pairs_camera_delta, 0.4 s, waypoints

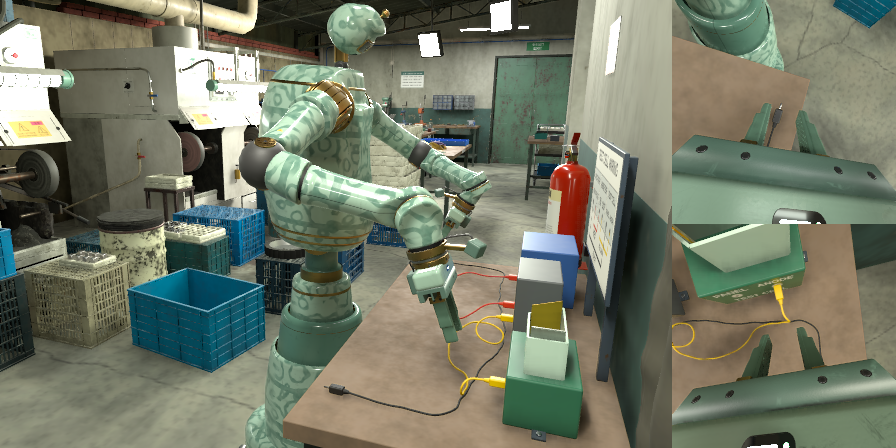R 199 179 887, 32 94 10, -36 22 -91, 36. L 330 51 1660, -47 82 34, 29 -22 93, 36. Base. Camera 510, 0 -97 -23

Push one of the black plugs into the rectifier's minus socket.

R: position x=+0 y=+0 z=+0 rotation rx=+0.0 ry=+0.0 rz=+0.1 | L: position x=+2 y=+10 z=+1 rotation rx=+0.4 ry=+7.1 rz=+2.8 | base forward=+0 left=+0 turn_left=+0.0
